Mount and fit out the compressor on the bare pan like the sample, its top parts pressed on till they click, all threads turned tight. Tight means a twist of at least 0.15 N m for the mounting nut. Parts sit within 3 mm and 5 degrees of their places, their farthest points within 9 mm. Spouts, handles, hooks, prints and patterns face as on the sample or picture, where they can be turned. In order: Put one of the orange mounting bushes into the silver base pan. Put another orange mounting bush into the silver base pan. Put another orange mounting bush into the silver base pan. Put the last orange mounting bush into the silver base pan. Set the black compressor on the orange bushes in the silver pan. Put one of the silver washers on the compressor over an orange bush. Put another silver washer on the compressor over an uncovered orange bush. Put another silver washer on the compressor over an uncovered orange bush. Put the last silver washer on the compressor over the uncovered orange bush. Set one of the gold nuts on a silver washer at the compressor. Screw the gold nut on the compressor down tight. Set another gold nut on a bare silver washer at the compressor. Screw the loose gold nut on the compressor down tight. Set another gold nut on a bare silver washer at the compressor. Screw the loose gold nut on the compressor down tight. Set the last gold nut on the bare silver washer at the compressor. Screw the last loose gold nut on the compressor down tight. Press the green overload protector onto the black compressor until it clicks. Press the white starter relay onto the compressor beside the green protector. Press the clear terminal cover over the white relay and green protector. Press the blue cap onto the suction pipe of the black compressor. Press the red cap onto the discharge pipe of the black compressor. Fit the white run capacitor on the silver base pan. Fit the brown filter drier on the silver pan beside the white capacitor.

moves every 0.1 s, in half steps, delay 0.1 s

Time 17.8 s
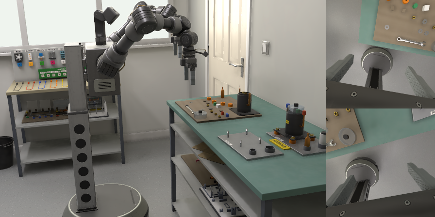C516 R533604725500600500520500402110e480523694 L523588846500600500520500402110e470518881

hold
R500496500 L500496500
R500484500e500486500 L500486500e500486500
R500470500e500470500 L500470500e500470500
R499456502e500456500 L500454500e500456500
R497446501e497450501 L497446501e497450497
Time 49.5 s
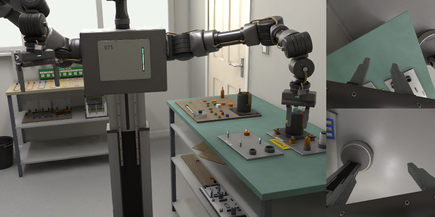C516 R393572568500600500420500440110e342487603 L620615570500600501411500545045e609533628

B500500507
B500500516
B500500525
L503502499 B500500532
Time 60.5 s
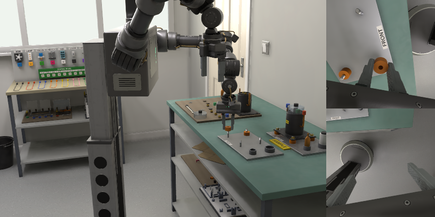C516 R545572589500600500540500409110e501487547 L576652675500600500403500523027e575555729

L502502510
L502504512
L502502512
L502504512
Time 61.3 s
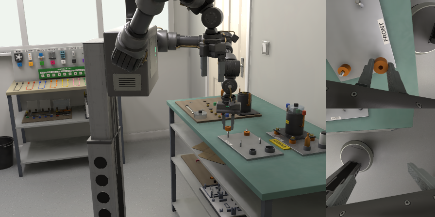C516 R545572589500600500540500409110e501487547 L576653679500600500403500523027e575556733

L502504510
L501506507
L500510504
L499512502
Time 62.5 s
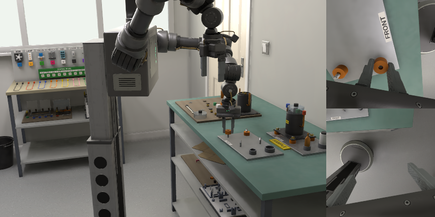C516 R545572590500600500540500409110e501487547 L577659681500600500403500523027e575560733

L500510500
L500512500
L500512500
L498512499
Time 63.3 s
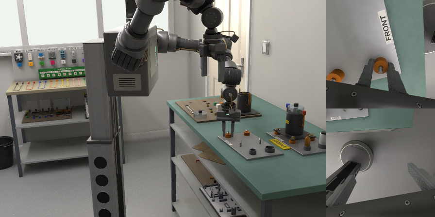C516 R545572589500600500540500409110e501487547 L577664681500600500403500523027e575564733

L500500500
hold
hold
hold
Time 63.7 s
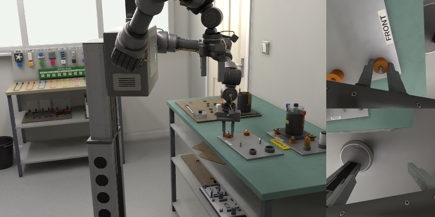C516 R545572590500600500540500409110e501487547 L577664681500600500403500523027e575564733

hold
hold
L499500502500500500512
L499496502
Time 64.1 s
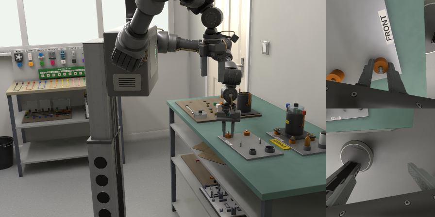C516 R545572590500600500540500409110e501487547 L577664681500600500403500523027e575564733

L499474502
L501452509500496500500
L506454546500486500500
L513474586500474500505
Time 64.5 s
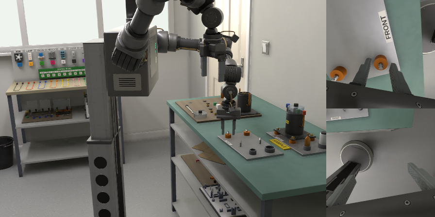C516 R545572589500600500540500409110e501487547 L577658682500600500402500522039e575559737

L517492614500466500500
L518496621500464500500e487490607
L518496621500464500500e480488607
L518494616500464500500e474486606
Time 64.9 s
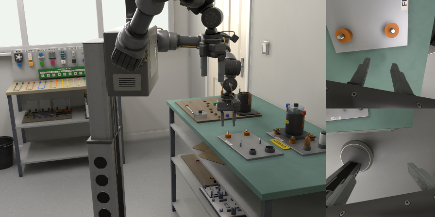C516 R545572590500600500540500409110e501486547 L580655704500600500400500499044e573557759

L514496615500464500500
L516494616500464500500
L517496618500464500500
L519496619500466500500
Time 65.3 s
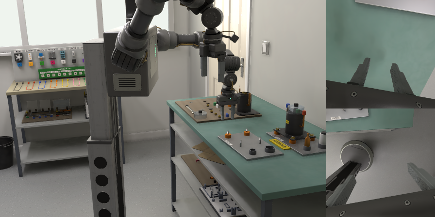C516 R545572589500600500540500409110e500487547 L584654727500600500403500474044e565556780

L519496619502464501500e452492582
L518494614502464501500e455490570
L518494616500464500500e451492568
L516496616500464500500e452494562
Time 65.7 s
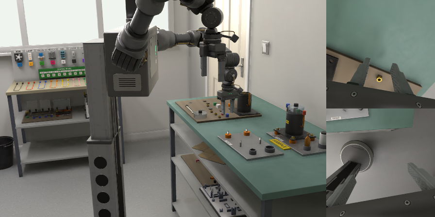C516 R545572590500600500540500409110e500487547 L587654751500600500413500450044e555554796

L515496617500464500500e455496555
L517498618502464501500e457498545
L519496617501464498500e459496541
L518500616501466498500e466498533
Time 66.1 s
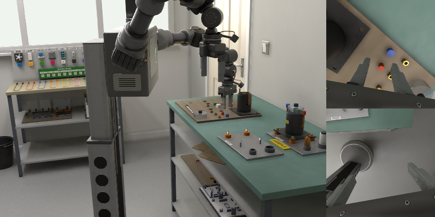C516 R545572590500600500540500409110e501487547 L591653775500600500428500430044e546553806

L516500616500464500500
L518498616500464500500
L517500618502464501500
L518500616502464501500
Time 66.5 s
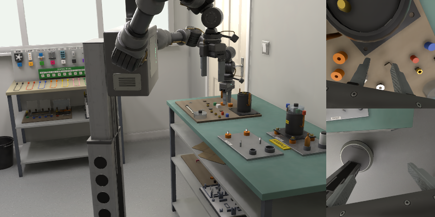C516 R545572590500600500540500409110e501487547 L594653799500600499448500415044e542554810

L517500612503466499500
L516502600501470498500
L511512572501478498500
L507520540500486500500
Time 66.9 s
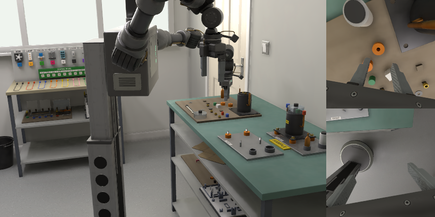C516 R545572590500600500540500409110e501487547 L597653820500600500468500405044e543558808

L504518517
hold
L500500500
hold
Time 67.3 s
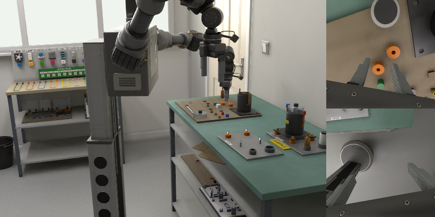C516 R545572590500600500540500409110e501487547 L598656823500600500472500404044e545560806

hold
L487510505
L475520507
L468526508
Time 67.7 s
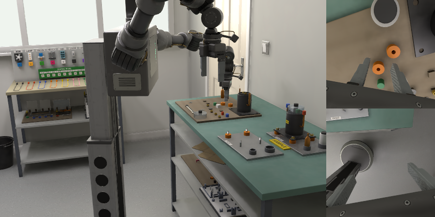C516 R545572590500600500540500409110e501487547 L597656824500600500472500404044e544560807

L475526507501500498500
L484524506
L493520501e499504502
hold
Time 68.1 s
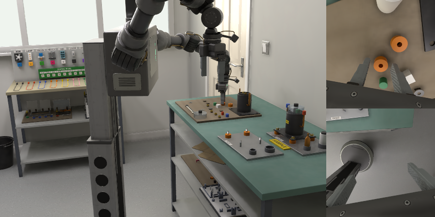C516 R545572590500600500540500409110e501487547 L592662825501600500472500404044e540562810

L501504498
hold
L500500500500500500481
hold
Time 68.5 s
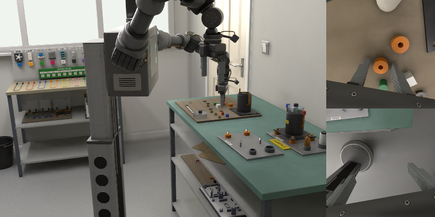C516 R545572590500600500540500409110e501487547 L592663825500600500472500404044e540562810

hold
hold
hold
hold
L499474497
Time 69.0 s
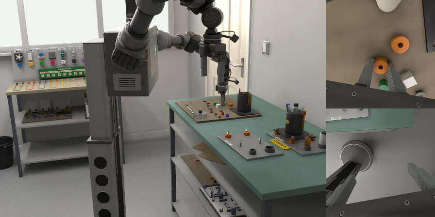C516 R545572590500600500540500409110e501487547 L592663825500600500472500404028e541562810

L499450487500502500500
L496448453500510500500
L496464413500520500500
L495480389499524502500
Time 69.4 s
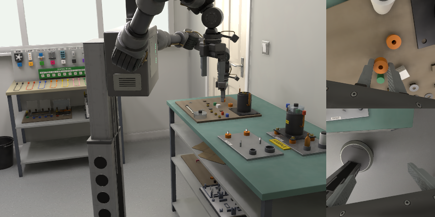C516 R545572590500600500540500409110e501487547 L592655819501600500468501405028e537556813

L497488381499526502500e512488492
L495496380499526502500e520490485
L496496378500526500500e527490479
L495496380500524500500
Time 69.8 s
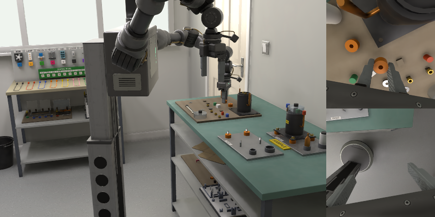C516 R545572590500600500540500409110e501487547 L591653796500600501451501413028e541554811

L495496380500526500500
L495498380499526502500
L495498380499526502500
L495498380498526499500e554498445
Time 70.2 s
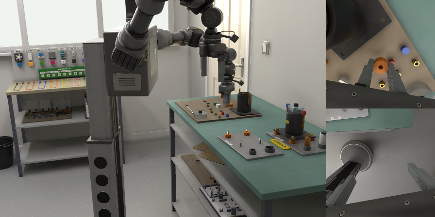C516 R545572590500600500540500409110e501487547 L590652772500600501437501423028e549555803

L495496380498526499500
L495494380500526500500
L495496380499524502500
L495498380499526502500
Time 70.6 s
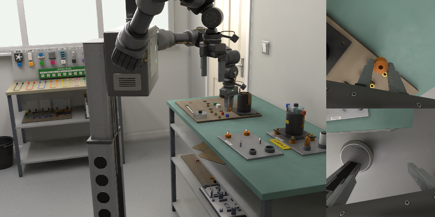C516 R545572590500600500540500409110e501487547 L589652747500600501424501435028e560555789

L497496381500526500500e547500416
L497496381500526500500e546500407
L497496381500524500500e543496401
L495496380498526499500
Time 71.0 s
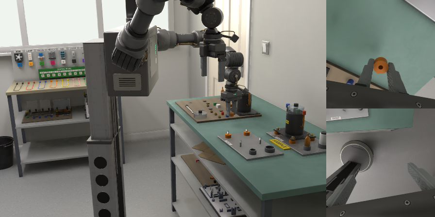C516 R545572590500600500540500409110e501487547 L588651724500600501414500450028e569555771

L495496380498526499500
L495498380500526500500
L494498382500526500500
L495496380500526500500
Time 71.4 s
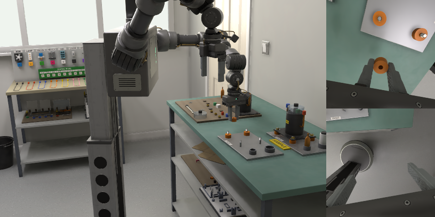C516 R545572590500600500540500409110e500487547 L587651699500600501406500466028e575556749

L495496380500526500500e507498383
L495496380500524500500e499492380
L495496380498524499500
L495496380498526499500
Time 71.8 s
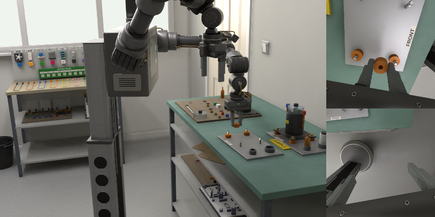C516 R545572590500600500540500409110e501487547 L586650675500600501401500483028e575555726

L496496383500526500500
L496496387500524500500
L495500395498522499500
L497510427498516499500
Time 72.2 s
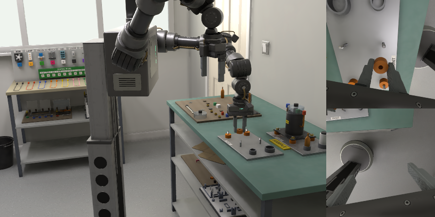C516 R545572589500600500540500409110e501487547 L586649652500600501400500501028e569556703

L498520458500510500500
L500516485
hold
L501500503
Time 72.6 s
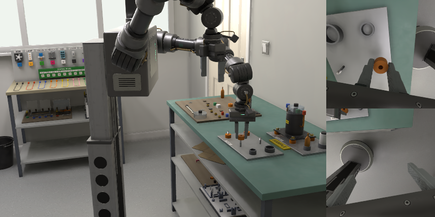C516 R545572589500600500540500409110e501487547 L585652644500600501400500507028e566558696

hold
L500500500
L501500503
L501502507
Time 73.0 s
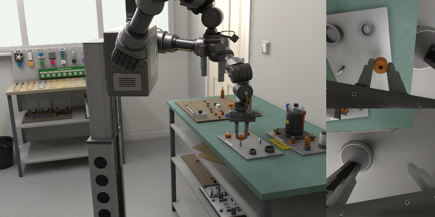C516 R545572589500600500540500409110e501487547 L585652644500600500400500507028e566559696

L502504512
L501504513
L501502513
L502502512
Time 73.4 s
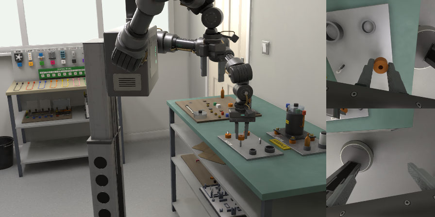C516 R545572590500600500540500409110e501487547 L586653646500600500400500507028e567559698

L502502512
L502504512
L502504512
L502506512
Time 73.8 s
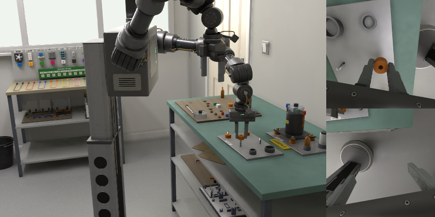C516 R545572589500600500540500409110e501487547 L586654648500600500400500507028e568559701

L501506509
L499508506
L498510504
L499512502
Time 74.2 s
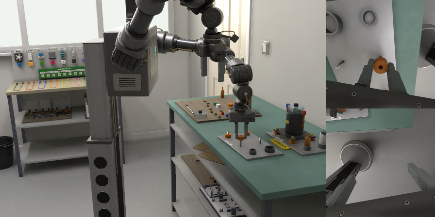C516 R545572590500600500540500409110e501487547 L586655650500600500400500507028e568560702

L500512500
L502512501
L500512500
L500512500
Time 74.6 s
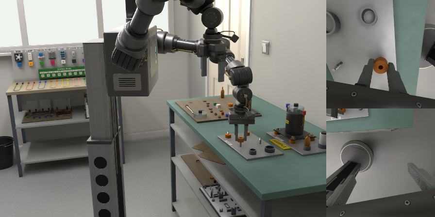C516 R545572589500600500540500409110e501487547 L586658650500600500400500507028e568562701

L500512500
L500512500
L500512500
L500512500
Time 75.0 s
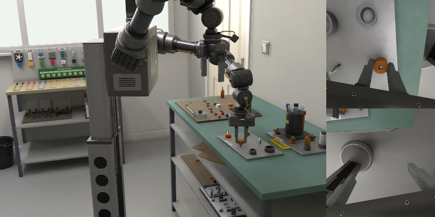C516 R545572589500600500540500409110e501487547 L586660650500600500400500507028e567564701

L500512500e497500497
L498512499
L500510500
L500512500
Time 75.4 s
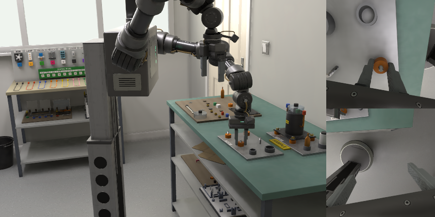C516 R545572589500600500540500409110e501487547 L586663650500600500400500507028e567565700

L500512500
L499512502
L500500500
hold
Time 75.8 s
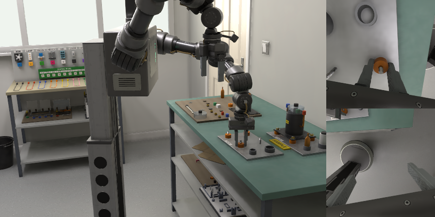C516 R545572590500600500540500409110e501487547 L586664650500600500400500507028e567565699

L500500500
hold
hold
hold
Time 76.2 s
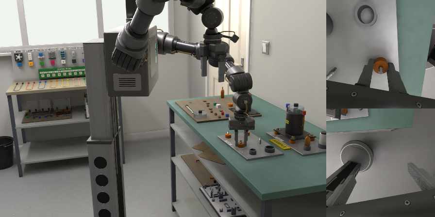C516 R545572589500600500540500409110e501487547 L586664650500600500400500507028e567565700

L500500500500500500512
L500496500
L499474502
L502452512501496498500
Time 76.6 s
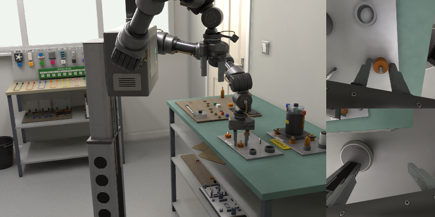C516 R545572589500600500540500409110e501487547 L586663650500600500400500507040e567564700

L505450544501484498500
L509462580500470500500
L514472604499462502500
L516478611497458501504e527482614
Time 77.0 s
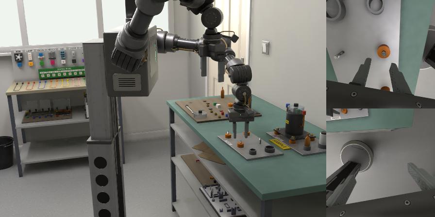C516 R545572589500600500540500409110e501487547 L587654660501600501400501493040e573559716

L514480610500458500500e517484612
L512478610500458500500e512484610
L512478610500460500500
L513476606500460500500
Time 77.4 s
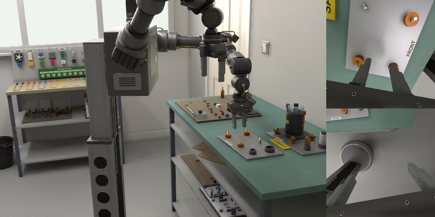C516 R545572590500600500540500409110e501487547 L590650682501600500406501465040e575556738

Re500502500 L514478610502458501500e492476599
L514480610501460503500e489466591
Re500502500 L514478610499460502500e483468595
L513478608500460500500e477482595
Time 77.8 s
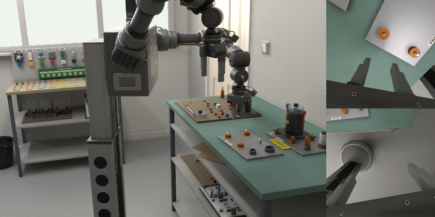C516 R545572590500600500540500409110e501487547 L593646704500600500420500440044e573550758

L513478608500458500500e472488595
L513478608500460500500e469484589
L514478610500458500500e465480581
L514478608500460500500e464468574
